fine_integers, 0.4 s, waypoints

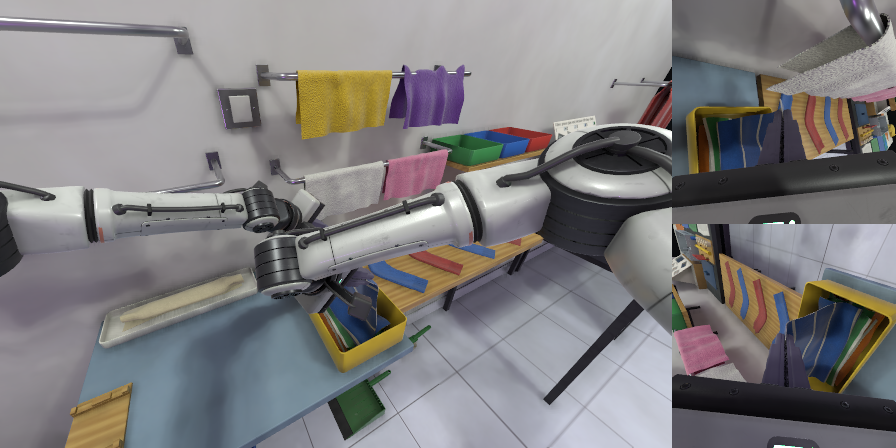R 540 -60 212, 60 -47 -64, -32 59 -74, 2. L 712 29 213, 69 -39 -61, 31 -59 74, 2. Base. Head 0 32. Camera 160 0 576, 85 0 -53, 0 -100 0
53956,-6038,21246,-7732,23628,-9635,201,71171,2895,21334,22023,7835,7533,196,0,0,0,-14,5569

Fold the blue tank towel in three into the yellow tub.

54431,-6967,19784,-7727,23644,-9608,0,71595,1909,19864,22047,7827,7551,7,0,4,4,-5,5571
